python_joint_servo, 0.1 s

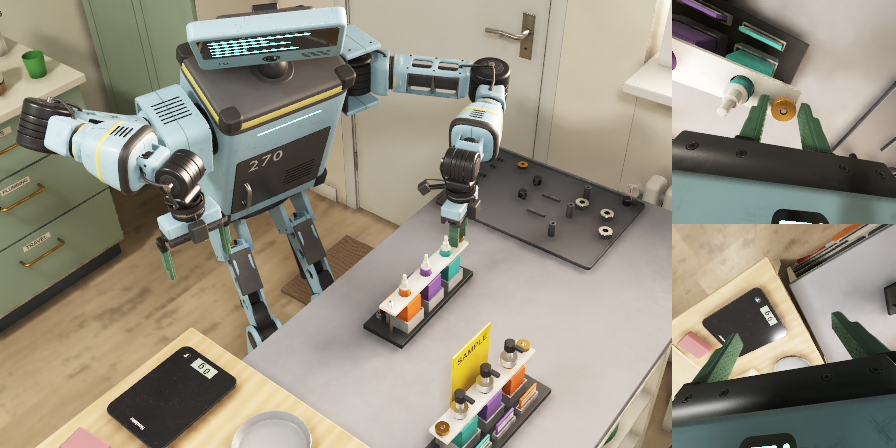R joints 9 125 25 116 122 -80 35, 403 -362 324, 0 0 -100, 0 100 0, 110. L joints 111 51 -95 109 -95 84 -94, 474 250 119, 0 0 -100, -46 89 0, 36. Torso joints 427. Base. Camera 1574 -738 1362, -67 40 -63, 55 83 -6
right.servo_j([0.152, 2.179, 0.430, 2.020, 2.138, -1.405, 0.618])
right.gripper.move(0.110)
left.servo_j([1.934, 0.896, -1.657, 1.908, -1.652, 1.458, -1.645])
left.gripper.move(0.036)
torso.move(0.427)
base.move(0.000, 0.000, 0.000)

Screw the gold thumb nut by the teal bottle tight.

right.servo_j([0.151, 2.179, 0.430, 2.019, 2.138, -1.405, 0.617])
left.servo_j([1.910, 0.901, -1.625, 1.906, -1.657, 1.467, -1.155])
